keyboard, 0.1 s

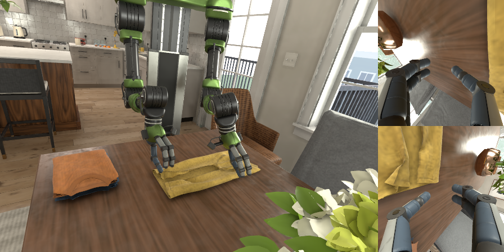R -38 380 532, 40 66 -64, 44 -75 -49, 42, tips 0 -30 146, 12 29 147, -12 29 146. L 225 375 532, 38 70 -60, 4 64 77, 41, tips 0 30 146, 12 -29 146, -12 -29 147. Base. Camera 465, 5 39 92, 99 -12 0

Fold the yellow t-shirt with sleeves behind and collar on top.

R> a1 w2 i2 e2 l2 L> a3 s2 k1 q3 j2
